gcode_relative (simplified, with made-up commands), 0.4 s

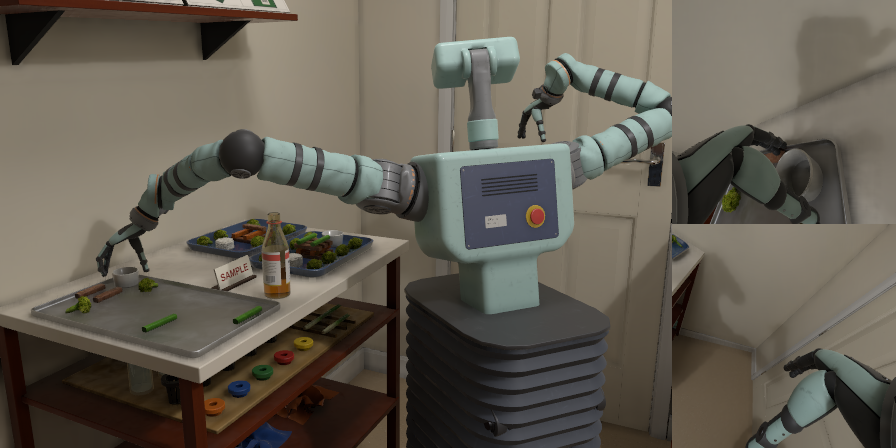R 355 -340 277, 0 0 -100, 100 0 0, 81, tips 13 -10 103, 18 89 104, 3 90 105. L 347 757 43, 0 0 -100, -18 -98 0, 78, tips 12 6 104, 20 -85 106, 5 -84 106. Base. Camera -1177 796 508, 91 -33 -25, -35 -94 -2

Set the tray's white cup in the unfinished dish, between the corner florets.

T1 G91 G1 X-0.3 Y-0.1 Z0.1
T2 G91 G1 X0.6 Y-0.3 Z-11.8 A0.0 B0.0 C0.0 S76.9
T2 M100 (thumb) 0.0 -1.5 0.0
T2 M100 (middle) 0.0 1.1 0.0
